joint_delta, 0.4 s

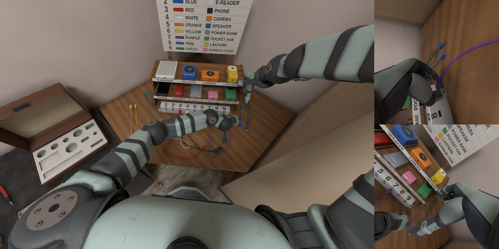R joints 159 3 5 114 6 -8 0, 530 -190 1094, 0 0 -100, 100 0 0, 81, tips 13 -10 103, 18 89 104, 3 90 105, -11 90 102. L joints 62 -8 101 66 34 45 -134, 532 -185 851, 44 17 -88, -38 92 -1, 1, tips 15 -28 90, 15 -47 92, 6 -37 57, -9 -35 50. Torso joints 759. Base. Head 5 58. Camera 123 5 1477, 52 5 -85, 10 -100 0

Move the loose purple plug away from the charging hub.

R500500500500500500500500 L509488497576571419447499t500498499i501503498m500500500r500500500 B500500500
